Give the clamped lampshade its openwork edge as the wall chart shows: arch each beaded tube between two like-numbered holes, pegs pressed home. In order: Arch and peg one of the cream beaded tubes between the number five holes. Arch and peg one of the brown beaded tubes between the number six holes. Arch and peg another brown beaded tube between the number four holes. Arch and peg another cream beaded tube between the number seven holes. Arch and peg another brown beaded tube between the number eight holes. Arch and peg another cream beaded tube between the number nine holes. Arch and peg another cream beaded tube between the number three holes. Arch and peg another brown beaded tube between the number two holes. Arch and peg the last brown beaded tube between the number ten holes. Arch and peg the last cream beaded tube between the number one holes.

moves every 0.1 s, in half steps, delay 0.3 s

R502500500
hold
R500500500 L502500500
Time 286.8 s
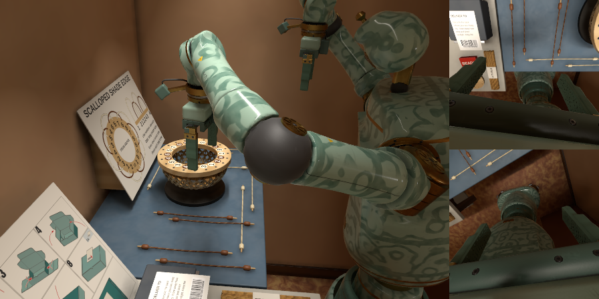C527 R564568491501600500529500596110e590537555 L497591421500600500530500595110e525553357

Re500496502 Le500496500
hold
Re502490504 L502500500e502492500
Re502490504 Le502492498
Re502488504 Le502490498
Re500488504 Le502490498
Re502484504 L500500500e504486498
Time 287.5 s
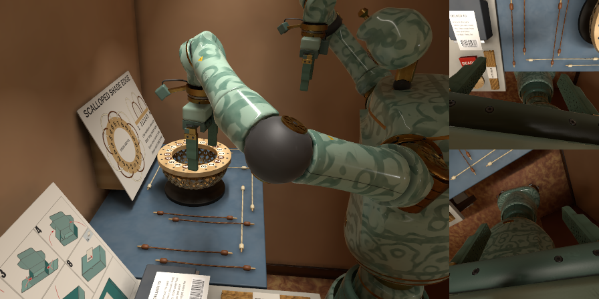C527 R563568491501600500530500596110e591535555 L497591421500600500530500595110e526552357

Re502484504 Le504486500
Re502484504 Le504486500
Re504480504 Le504484500
R502500498e504480504 Le504484500
Re502482504 Le504486500
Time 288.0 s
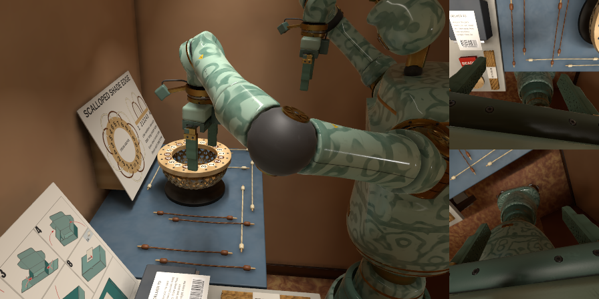C527 R563568491501600500530500596110e591531556 L497591421501600500530500595110e527548356

Re502482504 L500500498e506484499
Re504480504 Le506482499
Re504480504 Le504484500
R502498500e504480504 Le504484500
Re502480502 Le506482501
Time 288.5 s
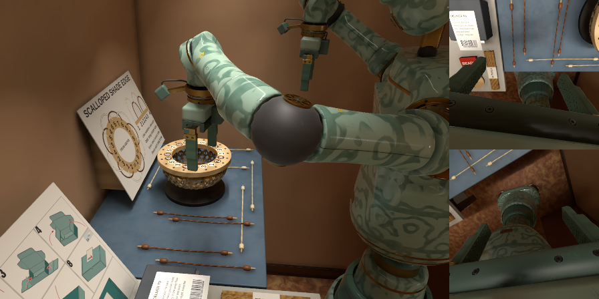C527 R563569491501600500530499596110e592526557 L497591421501600500530500595110e528544356

R502498498e502480502 Le506482501
Re502480502 Le506482501
Re502480502 Le506482501
Re504478504 Le506480501
R502498500498500500500e504480502 Le506480501
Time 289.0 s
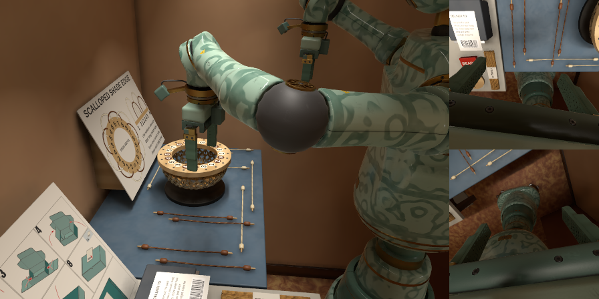C527 R563568491501600501529499596110e593520557 L497591421501600500530500596110e529539356

Re502480502 L502498498e506482501
Re502478500 Le506480501
R502498498e500482500 Le504482504
Re500488500
R500498500e500490500 Le502490502
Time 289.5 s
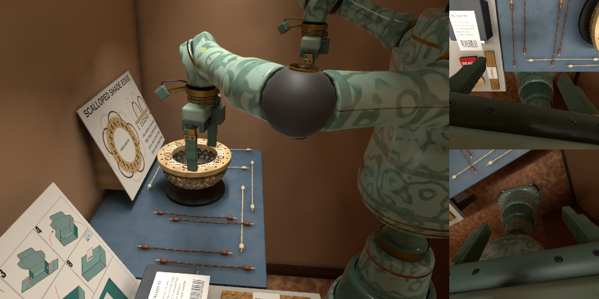C527 R563568491501600500530500596110e593515557 L497591421501600500530500596110e531534357

Re502488500
R500496500
R502496500e500496500 L502496500e500494502
hold
hold
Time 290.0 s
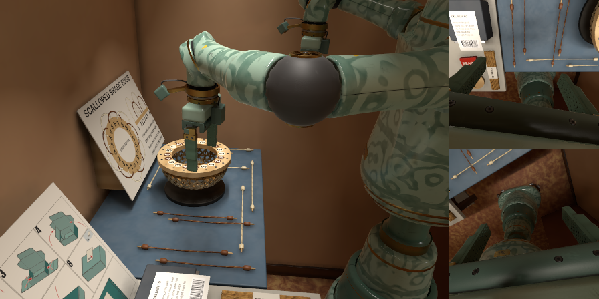C527 R563569491501600500530500596110e593512557 L497591421501600500530500596110e531531357

hold
L500498500
hold
hold
hold
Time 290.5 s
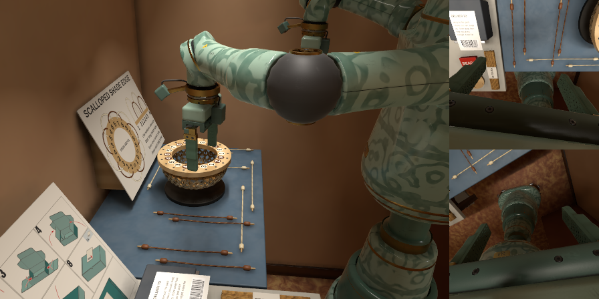C527 R563568491501600500530500596110e593512557 L497591421501600500530500596110e532531358

R502500496498502500500
R505502489496504496500
R508504483491506493500e500500502
R508506477485510492500e502500502
R511506471481514488500e500510502
R512506462478518484500e498514504
R513504454474524481500e498514502 L502500500498500500500
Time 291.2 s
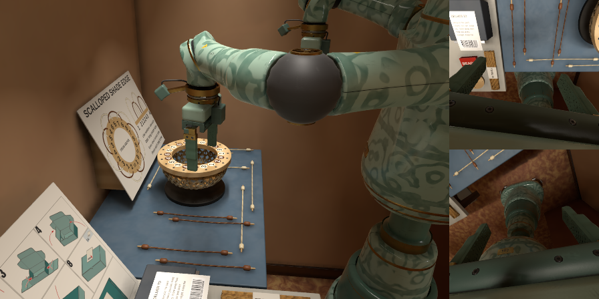C527 R565569488505600493534505594110e593512557 L497591421501600500530500596110e532531358

R514502446469528475500e501514506
R512496442465534472500e503516506
R505488435462540468500e503520508 L500498500
R499482432460548464500e498524504
R488474429457554458500e503524508
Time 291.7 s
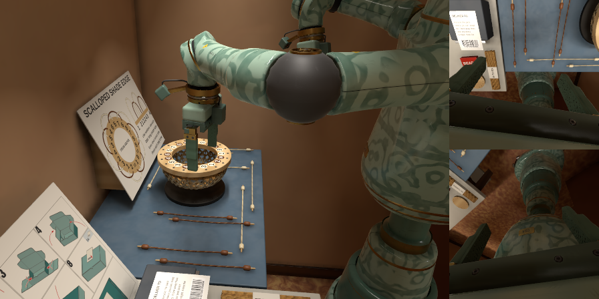C527 R567570475518592466558518580110e592516558 L497591421501600499530500596110e531530358

R476466430455560453500e500526504
R459460436454566447500e503526506
R438458446455572440500e503530506
R417460461455578435500e502532504
R399470479454584429500e505536506
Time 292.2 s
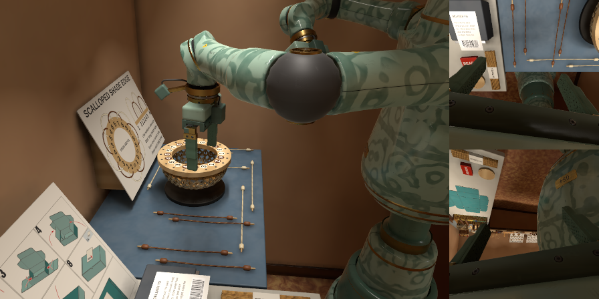C527 R562564456520562424594509532110e592522558 L497591421501600499530500596110e531531358

R379482501455588422500e507534507
R364500525457592418500e507534505
R361528551459594416500e506538503
R362556577458598410500e509536505
R376586602460598410500
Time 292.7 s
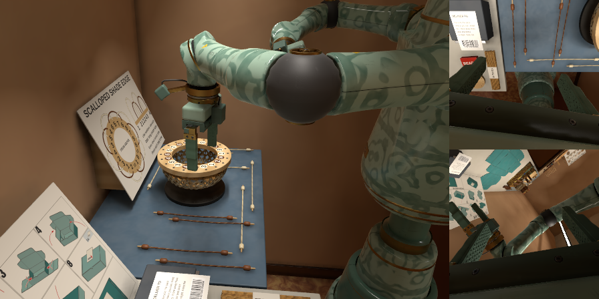C527 R533558453478526406577446467110e592530559 L497591421501600499530500596110e531531358

R395616622464602411500
R424638633471602415500e506534501
R457656639479602416500e504534498
R492654634490594423500
R521638618501584432500
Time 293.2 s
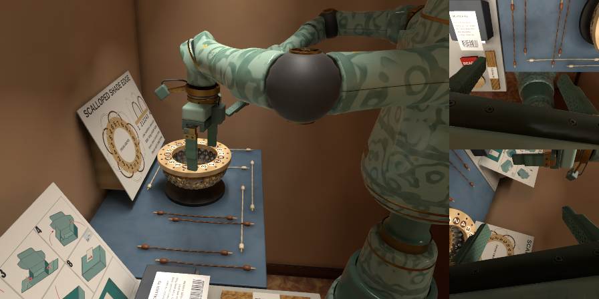C527 R503583481427539444475408469110e594538560 L497591421501600499530500596110e531531358

R539622604511574438500e486518485
R552596587522560447500e480516480
R558572570531546452500e475508477
R557548558535534456500e471502473
R556528548538526460500e469500471
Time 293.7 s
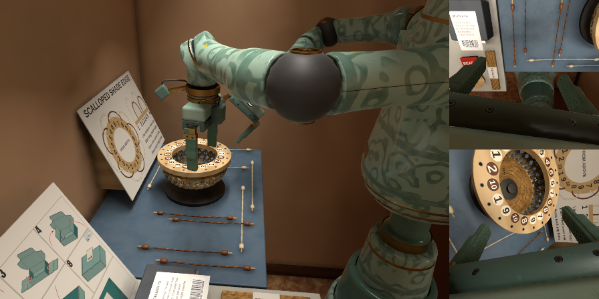C527 R509617512440580498420441510110e592544557 L497591421501600499530500596110e531531358

R553512541538518464500e471498471
R548500535537512466500e470500469
R543492529535508466500e473498471
R539486524533504468500e475498473
R534480520531500472500e477496474
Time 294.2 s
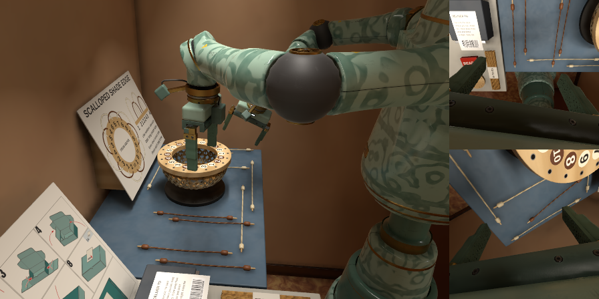C527 R523624525474589537407467515110e585544550 L497591421501600499530500596110e531530358

R530478517529500475500e479496474
R523476512526498477500e481498476
R517476510522496480500e486498479
R513478509518496484500e488498483
R511482507515496486500e491498487
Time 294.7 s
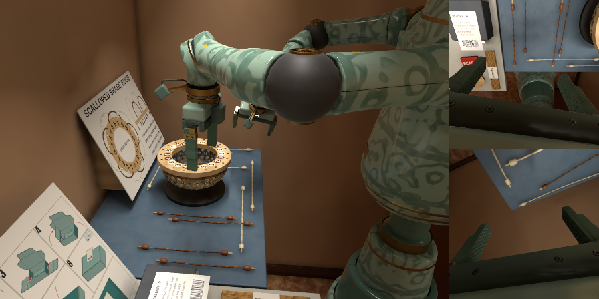C527 R532619530496580560401488510110e580543544 L497591421501600499530500596110e531531358

R507484505513496489500e491502487
R504486504509498491500
R504492502506498495500
R502496500504500498500
R502498500
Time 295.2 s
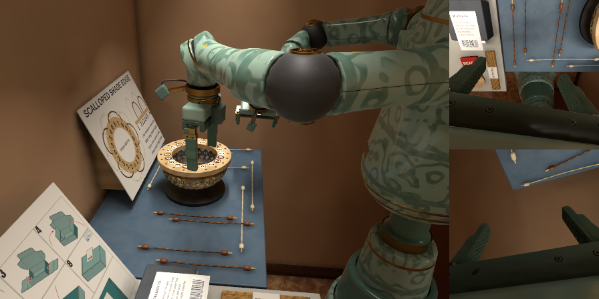C527 R534614531504572569400499506110e577543541 L497591421501600499530500596110e531531358

hold
hold
R502520498500500500460 L502498500500500500460
R502542496500500500460 L502498500500500500460
R502566496500500500460 L500500500500500500460
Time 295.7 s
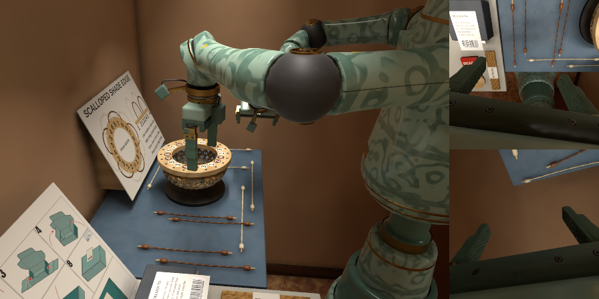C527 R534614531504571571400500506110e577542540 L497591421501600499530500596110e531531358

R501580494500500500460 L500500500500500500460
R501588494500498500460 L502500500500500500460
R501588492500498502489 L502498500500500502489
R504588496
R502584502
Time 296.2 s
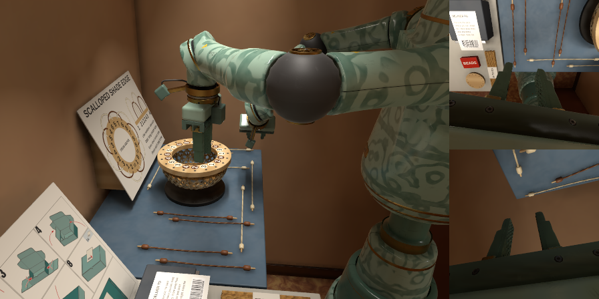C527 R534631530505570571400501506025e577555534 L497591421501600499530500596025e531531358

R503572506
R503552508
R501528506
hold
R500500500498500500500
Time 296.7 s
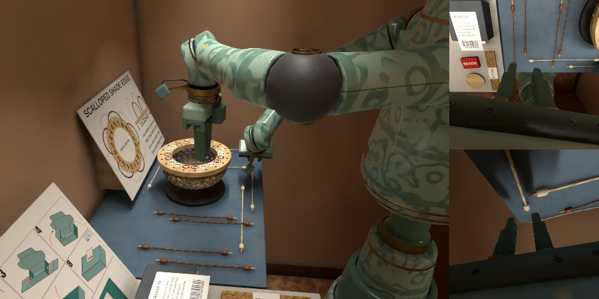C527 R534651531504570571400500506024e579568525 L497591421500600499529501596024e531531358

hold
hold
R499502508
R498506518500498500500
R499510528
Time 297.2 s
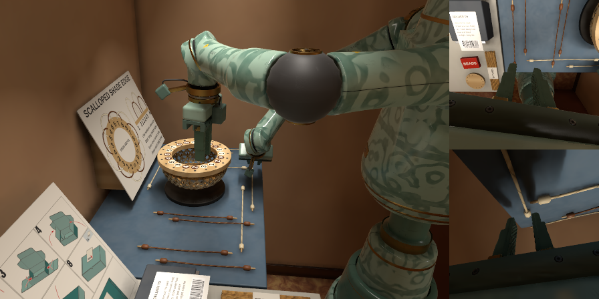C527 R534652531504571570400500506024e580569525 L497591421500600499530501596024e531531358

R497512532500498500500
R497514528
R498516522
R501514510
R500510502
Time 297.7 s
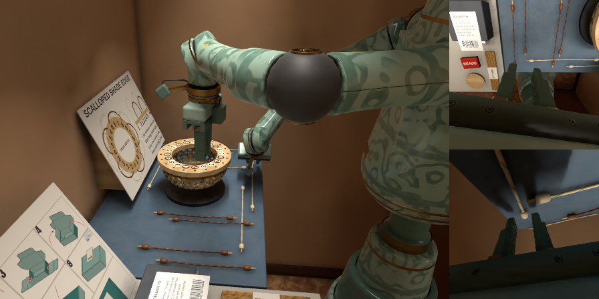C527 R533655538503571571400500504024e581570526 L497591421500600499530501596024e531531358

R500506500
hold
hold
R502498500500498500476
hold
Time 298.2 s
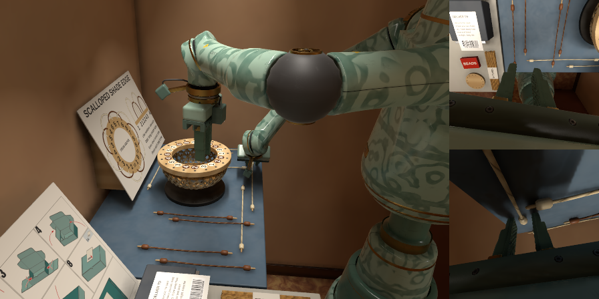C527 R533658540503571571400500504024e582572525 L497591421500600499530501596024e531531358

R500500500
hold
R500498498
R500488498498500500500
R500476498494500501500
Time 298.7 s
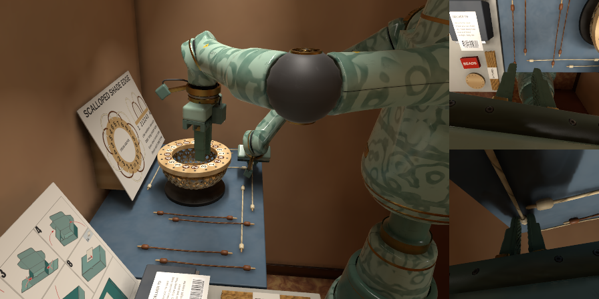C527 R533658540503571571400500503011e582572525 L497591421500600499530501596024e531531358

R500466498490502501500
R500456496484502502500 L502500504500502500500
R498444496478500502500 L510502519498508502500
R497438494474500501500 L520504540495516507500
R499432494470500499500e515444561 L531506563491526509500
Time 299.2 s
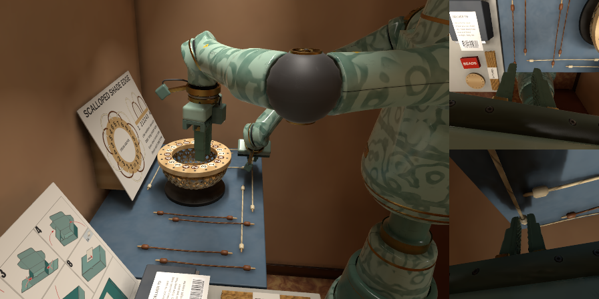C527 R533651539502576565400500504011e582566533 L497591422500600499530501595024e531531358

R499426492466500502500 L537508580489532511500
R497426492464500502500 L542510586489534513500
R496426496466500500500 L542510586492534515500
R492426501466502500500 L542508586491534513500
R489424505466502502500 L542508588489536513500
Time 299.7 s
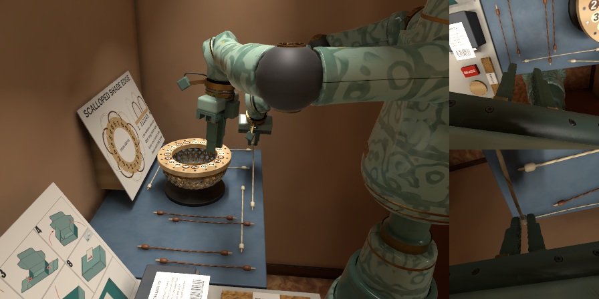C527 R533633537501591541400499504011e588552550 L505593439490599493551511585024e528531372

R487426511468502501500 L540508588489534513500
R484426518470504501500 L542510586489534513500
R480430522474504501500 L540510586489534513500
R480434522476504503500 L540508586491534513500
R482442520480504502500 L542508588492536515500
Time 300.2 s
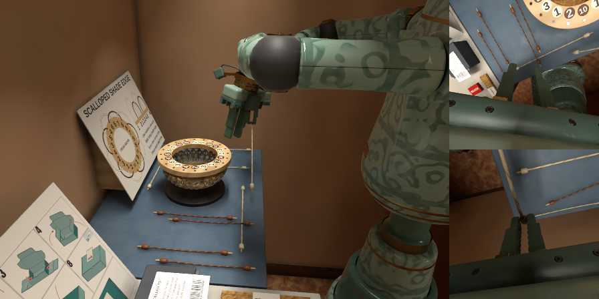C527 R530614538500599511400500506011e595543560 L516596462475596489573526563024e529531396

R486452518484502502500 L539508584491534513540
R489464513488502501500 L534506571493528511540
R491472511490502501500 L526504554495522509540e528516551
R494484505 L513502527497512506531e515514525
L505500508e505506508
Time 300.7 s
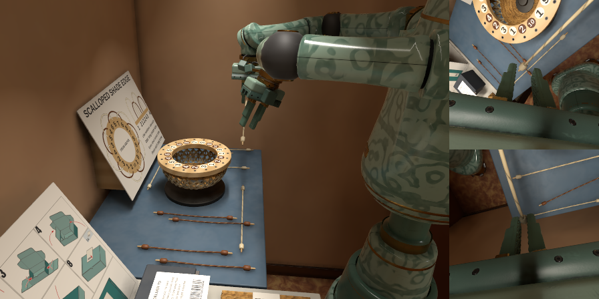C527 R526600543499600494400499509011e597538562 L527598484461592490585540536054e537534419

hold
hold
L500500500
hold
hold
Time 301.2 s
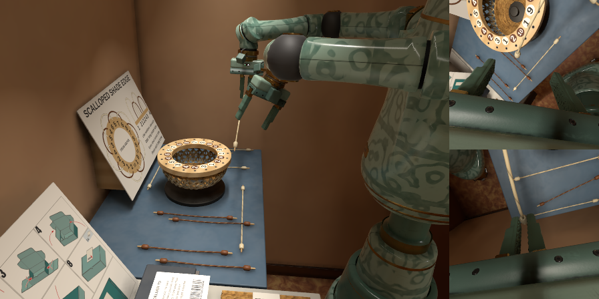C527 R525598544498600492400499509011e597537562 L528598488458590491585543531085e539536422

hold
hold
hold
hold
hold
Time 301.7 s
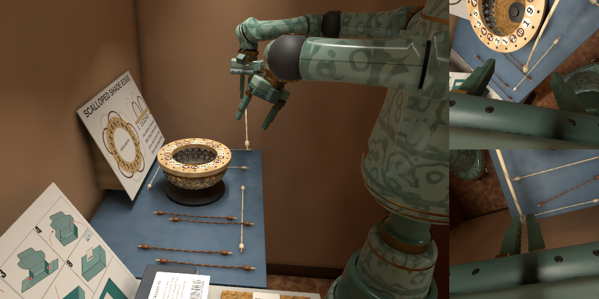C527 R525598544498600492400499509011e597537562 L528598488458590491585543531085e539536422

hold
hold
hold
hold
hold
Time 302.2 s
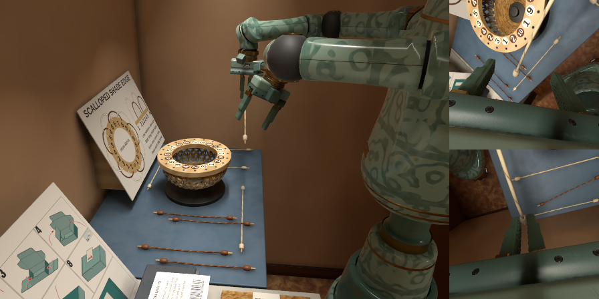C527 R525598544498600492400499509011e597537562 L528598488458590491585543531085e539536422

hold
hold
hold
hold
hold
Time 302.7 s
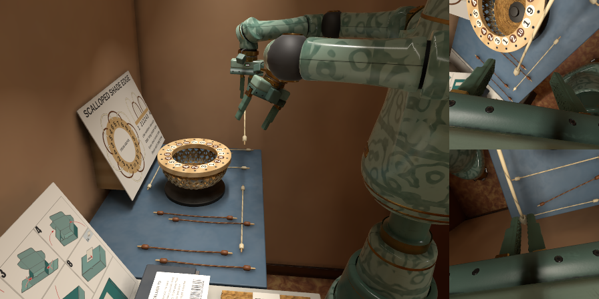C527 R525598544498600492400499509011e597537562 L528598488458590491585543531085e539536422

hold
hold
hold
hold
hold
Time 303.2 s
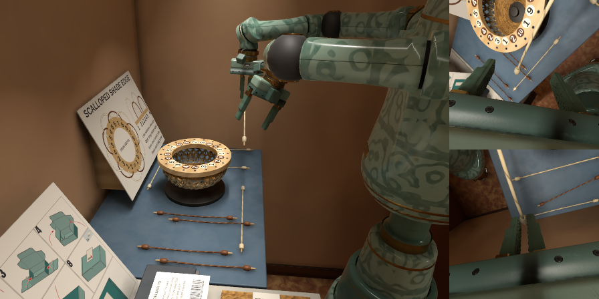C527 R525598544498600492400499509011e597537562 L528598488458590491585543531085e539536422

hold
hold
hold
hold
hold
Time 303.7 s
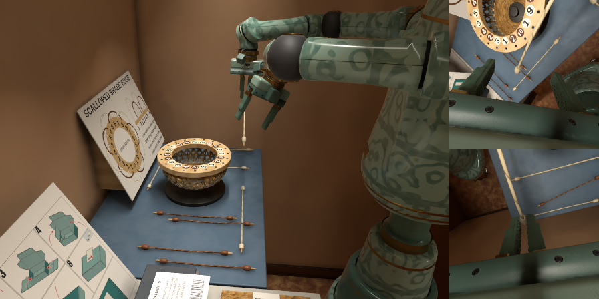C527 R525598544498600492400499509011e597537562 L528598488458590491585543531085e539536422

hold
L499504494496498500460
L497508488490494499460
L494514485484490500460
L492516483482488502500
L494514483484490502500
L497510486488492499500
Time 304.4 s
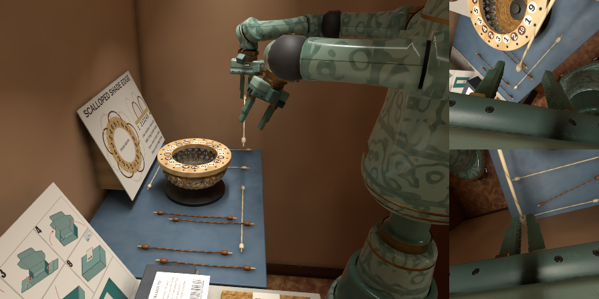C527 R525598544498600492400499509011e597537562 L527600487459590485584544531034e540536425

L497504492
hold
L500500498498500502500
hold
L502498500500500500500
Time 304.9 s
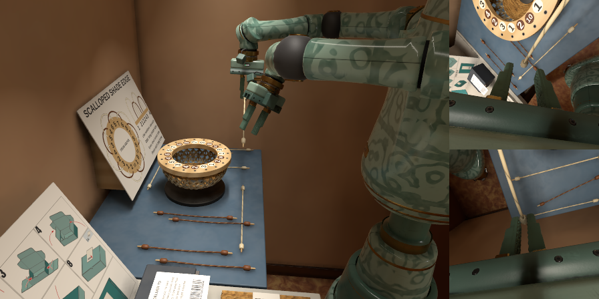C527 R525598544498600492400499509011e597537562 L526603483460588473582547532034e542537428

L502500500
L498506498
L493514495
L489522493502500500500
L487526493504500500500
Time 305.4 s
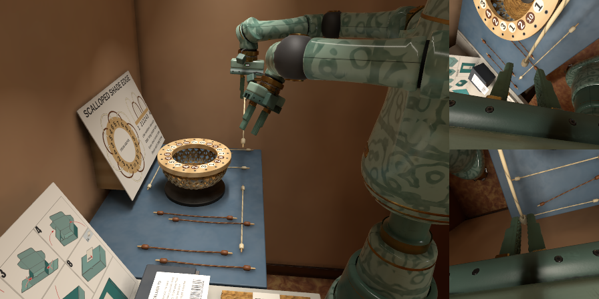C527 R525598544498600492400499509011e597537562 L526603483459587472582548531034e543538428

L489524493
L493518495
L498510496
hold
L500498500
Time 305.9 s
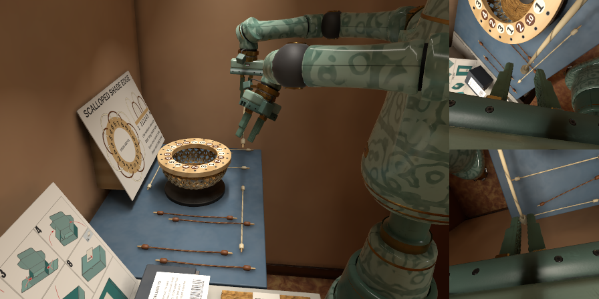C527 R525598544499600492400499509011e597537562 L523609482460588474582547532034e542542426

L500498500502502502466
hold
L500498500500500500500
hold
R500500498498500500500 L500500498
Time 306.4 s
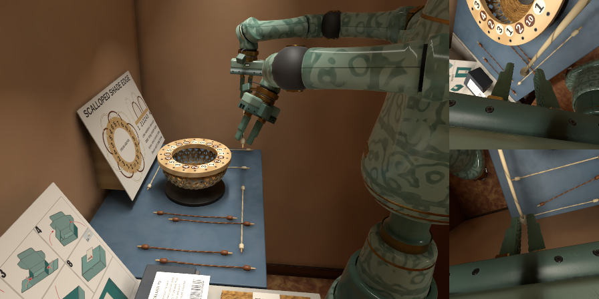C527 R525598544498600492400499509011e597537562 L523610482459588475582548532012e542542426

R494502485494504501500 L497502492508500499500
R484506466490508503500 L493502487516500498500
R472512445485510508500 L488502479526500497500
R464516431479514510500 L483502474532502495500
R461516422475516511500 L481502472536502496500
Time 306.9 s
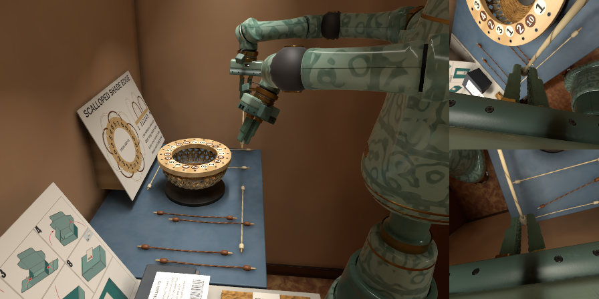C527 R523599541497599488401499512011e596538561 L522610481460589479582545535011e539542422

R461516420473516511500 L481502472538502496500
R463518418473516511500e486526481 L479504472538502496500
R463518420473516511500e486526481 L477504470538502498500
R463518420473516511500 L477502470538502500500
R465518419473516509500 L475502473538502500500
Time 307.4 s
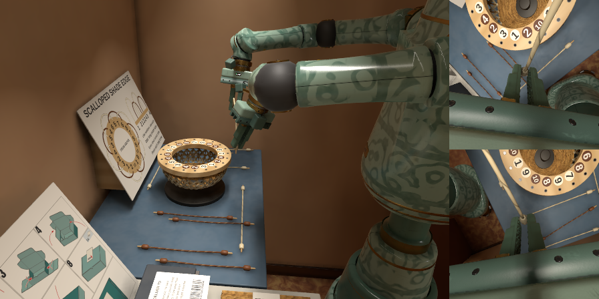C527 R513604520486594468404494526011e591545556 L516611474463592510584528546011e530545397

R467516419473518509500 L475504473538502502500
R467518419471518509500 L473504471538502502500
R469516421473516507500 L473504471538502502500
R470516427475516507500 L473504473536500502500
R478514442479514506500 L478502478528500503500
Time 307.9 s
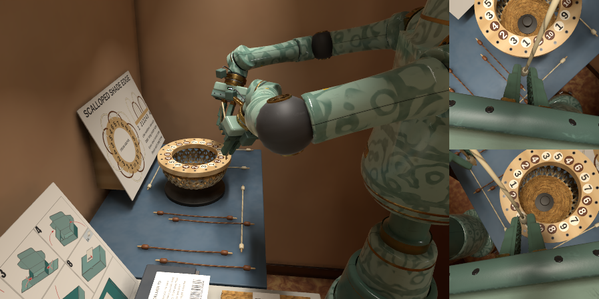C527 R503609498472581449409496542011e588555549 L509612466463583542585511552011e532553371

R485510457484510504500 L486502485520502502500
R492504479 L493500493
L498500498504500502500
hold
L502500500
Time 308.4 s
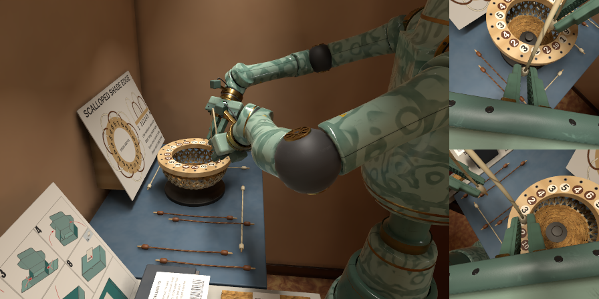C527 R498613484464571440414500551011e586562542 L504612461463571560585500553011e537558358

hold
hold
hold
B503500500
B507499500
B510499500
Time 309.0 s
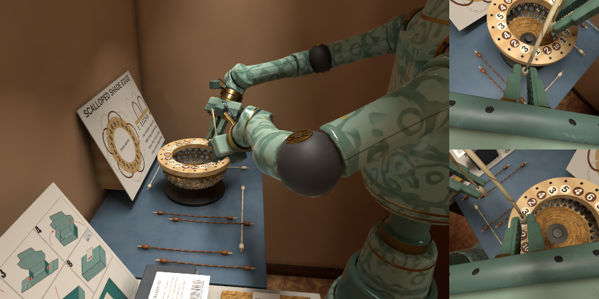C527 R498613484464571440414500551011e586562542 L504613461462570560585500553011e537558358

R500502500498500500500 B514499500
R500500500 B516498500
B519498500
B522498500
B523498500
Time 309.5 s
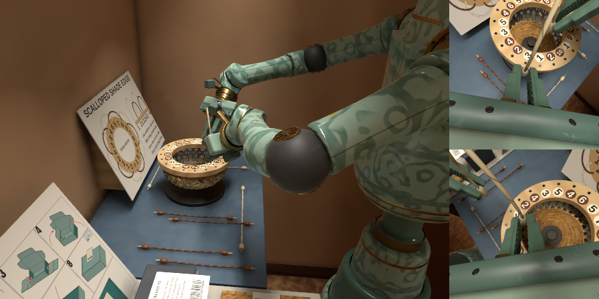C527 R492613487464571439414500551011e580562545 L498613463462570560585500553011e532558360

B524497500
B526497500
B527497500
R500500500 B527498499
B526498500
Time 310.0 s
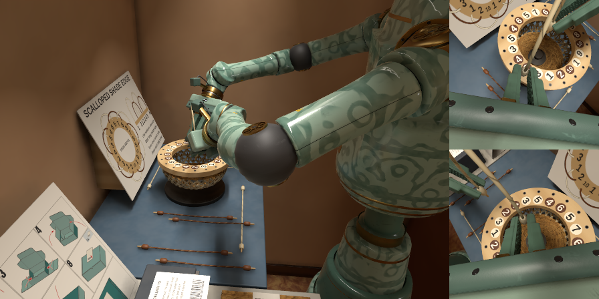C527 R481612492464571439414500551011e568562550 L487612468462570560585500553011e520558365

B525498500
B524497500
B522497500
B520498500
B517499500
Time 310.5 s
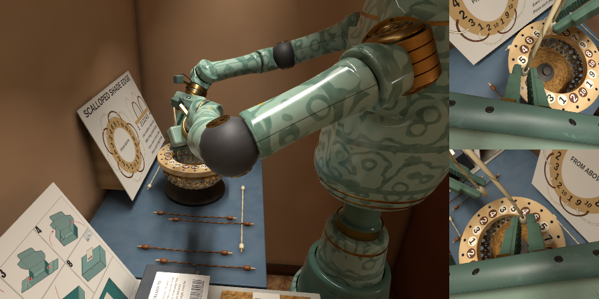C527 R468613497464571439414500551011e556562555 L474612474462570560585500553011e507558371

B514499500
B511499500
B508499500
hold
hold
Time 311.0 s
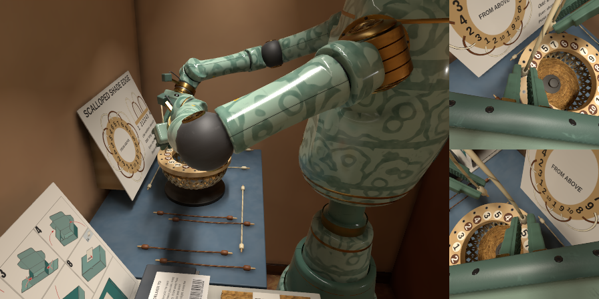C527 R460613501464571439414500551011e548562558 L466613477462570560585500553011e499558374

hold
hold
hold
hold
hold
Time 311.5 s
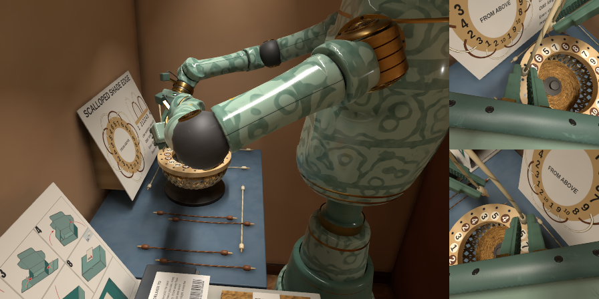C527 R459613501464571439414500551011e547562559 L465612478462570560585500553011e498558374

hold
R507502507 L507502491
R509506513 L510508485
R507516509 L507518489
R502526502 L502528498498500498500
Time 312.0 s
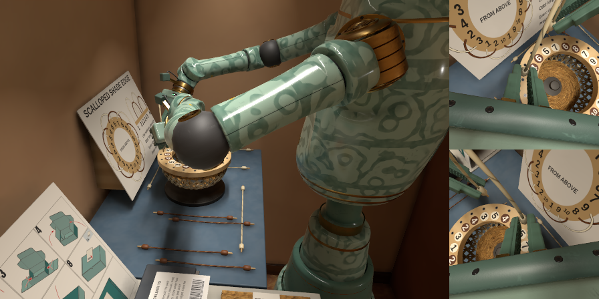C527 R459613502464571439414500551011e547562559 L465613477462570560585500553011e499558374

R497530492 L495530507
R493528487 L493526513
R495516490 L495516509
hold
R502500500 L502498500
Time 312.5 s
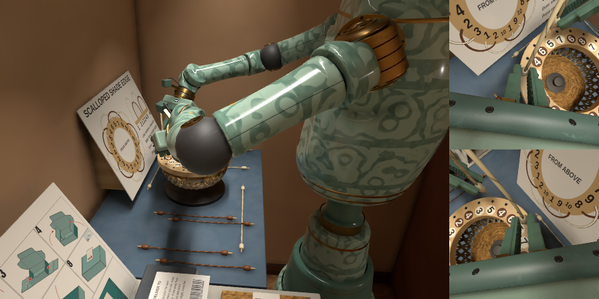C527 R459619501464571439414500551011e548566557 L465619477463571560585500553011e499561375

hold
hold
hold
R500504502498500502500 L505502506498500496500
R503510506497500506500 L509504511493500493500
R503512506 L507508509
